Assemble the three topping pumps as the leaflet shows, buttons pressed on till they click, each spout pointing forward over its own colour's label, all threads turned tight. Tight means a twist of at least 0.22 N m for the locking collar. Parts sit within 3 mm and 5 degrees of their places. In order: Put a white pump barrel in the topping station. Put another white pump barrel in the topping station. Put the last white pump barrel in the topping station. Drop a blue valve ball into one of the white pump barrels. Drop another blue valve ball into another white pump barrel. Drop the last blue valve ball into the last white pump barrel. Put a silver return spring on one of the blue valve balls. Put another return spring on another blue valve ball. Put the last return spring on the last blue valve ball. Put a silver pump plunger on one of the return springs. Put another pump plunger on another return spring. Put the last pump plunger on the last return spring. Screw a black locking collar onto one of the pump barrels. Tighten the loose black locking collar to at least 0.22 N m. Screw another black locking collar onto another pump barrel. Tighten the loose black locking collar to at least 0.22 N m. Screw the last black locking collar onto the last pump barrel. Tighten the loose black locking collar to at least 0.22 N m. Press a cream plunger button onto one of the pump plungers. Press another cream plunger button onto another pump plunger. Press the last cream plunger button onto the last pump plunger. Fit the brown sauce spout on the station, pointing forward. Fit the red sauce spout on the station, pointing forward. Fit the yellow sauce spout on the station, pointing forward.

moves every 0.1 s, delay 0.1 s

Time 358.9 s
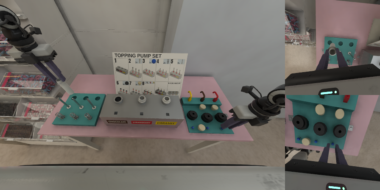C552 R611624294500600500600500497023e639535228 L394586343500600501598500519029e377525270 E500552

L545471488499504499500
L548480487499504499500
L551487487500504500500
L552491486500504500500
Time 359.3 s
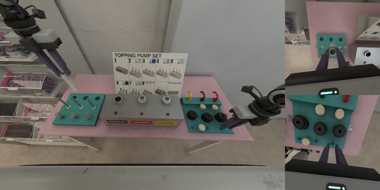C552 R611623294500600500600500497023e639535228 L412573338500600500599500513029e379520272 E500552

L553493486499504499500e513490513
L552494486499504499500
L552493486500504499500
L553493486500504499500
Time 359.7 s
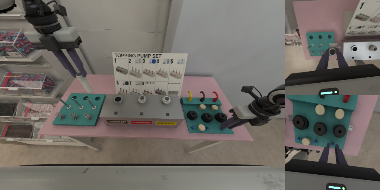C552 R611624294500600500600500497023e639535228 L435569332499600500600501507029e385516278 E500552

L553494486500504499500
L552496486500504499500e527488518
L549499487500504499500
L536507490500503500500
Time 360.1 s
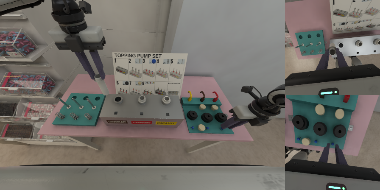C552 R611624294500600500600500497023e639535228 L459567325500600500600500501029e396512286 E500552

L522513494499502499500
L510511498499502499500
L503505500
hold
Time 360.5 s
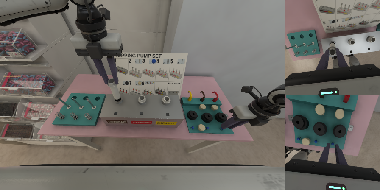C552 R611623294500600500600500497023e639535228 L470570322500600500600500497029e402512291 E500552

L499500500
hold
hold
L499503500
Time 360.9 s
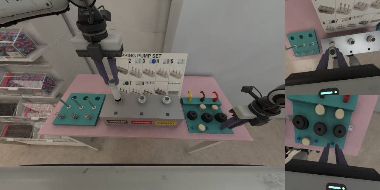C552 R611623294500600500600500497023e639535228 L470571322500600500600500496029e402512291 E500552

L499507500
L499508500
L500508500
L500508500
